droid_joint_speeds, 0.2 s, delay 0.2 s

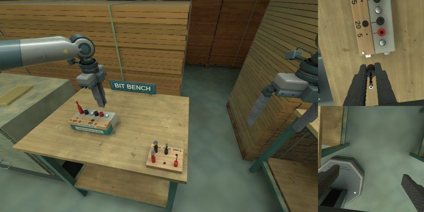R joints 105 57 -83 118 -73 103 -116, 499 -302 280, 0 0 -100, 0 -100 0, 128. L joints 113 57 -109 103 -78 87 -47, 584 374 206, 0 0 -100, 100 -1 0, 16. Torso joints 717. Base. Camera 139 15 603, 76 14 -64, 18 -98 0

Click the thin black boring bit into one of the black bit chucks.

[0.00, 0.00, 0.00, 0.00, 0.00, 0.00, 0.00, 0.00, -0.01, 0.08, -0.07, -0.60, -0.03, 0.06, -0.67, 1.00, 0.000, 0.000, 0.000, 0.00]
